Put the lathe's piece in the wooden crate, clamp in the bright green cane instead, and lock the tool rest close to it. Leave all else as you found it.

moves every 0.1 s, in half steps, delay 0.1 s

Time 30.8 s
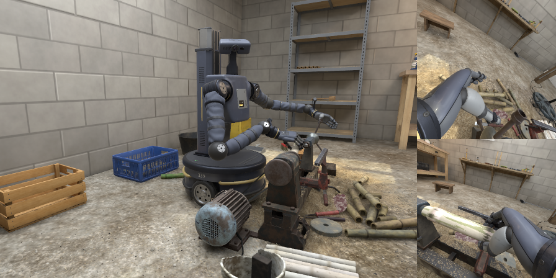C511 R620580602551581528583462458036t515521624i521571625m505572626r488570622l472571609e510574556 L710558699483544412402489514096t515511623i521395625m504395625r487394622l472398603e615529757

R504456520505496498500e527496495 L545424491512506486500
R513446509501500498500e543492495 L521438470512506484500
R523438494497502501500 L496452449515506483500
R533444469496506503500 L473468429516508481500e491460518
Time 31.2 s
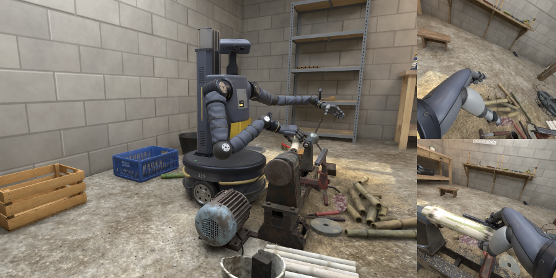C511 R622570605552580531583462459036t515521624i521571625m505572626r488570622l472571609e515574556 L717543695484554417402498518096t515511623i521395625m504395625r487394622l472398603e623522753

R534454450496508503500 L458476414516508481500e487448522
R522468428495508502500 L449480405516508481500e488442519
R508476412495508502500 L449480405516510481500e498450508
R495480402496508503500 L448482407517510479500e502478501
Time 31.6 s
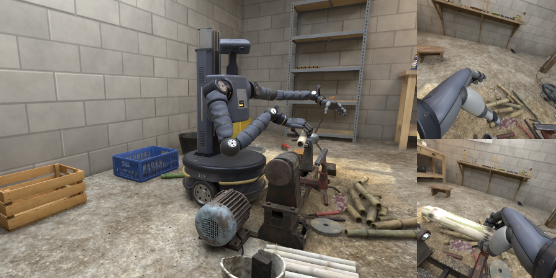C511 R628561593552582526581462456036t515521624i521571625m505572626r488570622l472571609e524569550 L708539677487566426403509524096t515511623i521395625m504395625r487394622l472398603e621512757

R491482397496506503500 L450482408515510478500e508512493
R487482395495506502500 L448482407514510480500e515538483
R486482397495506502500 L450482408516508481500
R488482398495506502500t502543483 L450484408517508479500
